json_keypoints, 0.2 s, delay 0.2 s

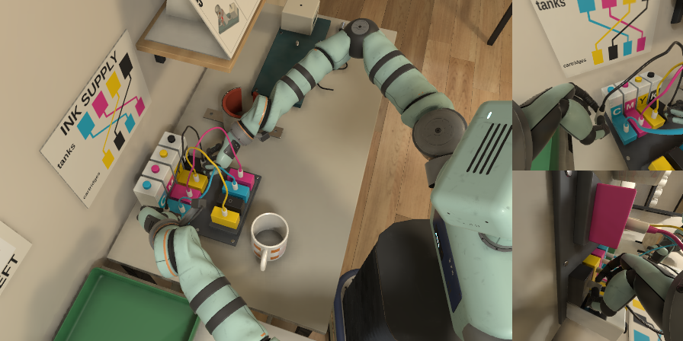R 638 -284 848, 81 -15 -57, 18 98 0, 5, tips 12 27 90, 15 51 92, 6 38 53. L 691 -103 948, -16 -53 -83, -96 29 -1, 2, tips 14 -27 90, 15 -48 92, 6 -37 57. Base. Camera 500 253 1739, 0 -50 -87, -100 -1 0
{"right": {"points": [541.8, -266.9, 916.7, 636.2, -296.6, 847.7, 640.7, -272.3, 847.8], "thumb": [12.4, 26.9, 90.0], "index": [15.0, 50.5, 91.8], "middle": [5.6, 37.9, 52.7]}, "left": {"points": [710.1, -38.5, 1047.7, 680.5, -99.3, 947.9, 701.8, -105.8, 948.1], "thumb": [14.5, -27.5, 90.3], "index": [15.2, -48.3, 92.4], "middle": [5.6, -36.5, 56.7]}, "base": [0.0, 0.0, 0.000]}

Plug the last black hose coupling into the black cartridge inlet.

{"right": {"points": [521.7, -286.5, 936.4, 608.9, -323.8, 860.8, 616.7, -289.3, 861.1], "thumb": [13.4, 19.9, 91.0], "index": [14.0, 59.5, 90.9], "middle": [5.6, 36.6, 60.1]}, "left": {"points": [645.9, -11.4, 1088.6, 617.6, -72.1, 988.6, 636.8, -77.7, 988.6], "thumb": [14.7, -30.3, 89.3], "index": [15.7, -44.8, 90.5], "middle": [5.6, -37.4, 55.9]}, "base": [0.1, 0.1, 0.000]}
